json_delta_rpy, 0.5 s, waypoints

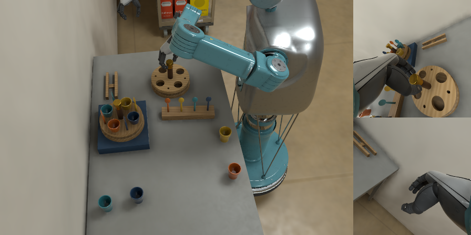R 673 -255 137, -1 0 -100, 95 32 -1, 44, tips 15 17 125, 21 76 126, 5 76 125. L 449 33 137, 0 1 -100, -67 -74 0, 37, tips 15 -21 124, 21 -73 126, 4 -72 126. Base. Camera 273 1056 1170, 9 -58 -81, -99 -12 -2

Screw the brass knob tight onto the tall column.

{"right": {"position": {"x": -0.1, "y": 0.0, "z": 0.0}, "grip": 0.47, "thumb": {"thumb_x": 0.1, "thumb_y": 0.1, "thumb_z": 0.0}, "index": {"index_x": 0.0, "index_y": 0.1, "index_z": 0.0}, "middle": {"middle_x": 0.1, "middle_y": -0.1, "middle_z": 0.6}}, "left": {"position": {"x": 0.1, "y": -0.1, "z": 0.1}, "rotation": {"roll": 0.0, "pitch": 0.0, "yaw": -0.1}, "grip": 0.10, "thumb": {"thumb_x": 0.8, "thumb_y": -17.1, "thumb_z": -2.5}, "index": {"index_x": 0.2, "index_y": 15.5, "index_z": -2.3}, "middle": {"middle_x": 0.0, "middle_y": 8.5, "middle_z": -1.7}}, "base": {"forward": -0.1, "left": 0.1, "turn_left": 0.0}}
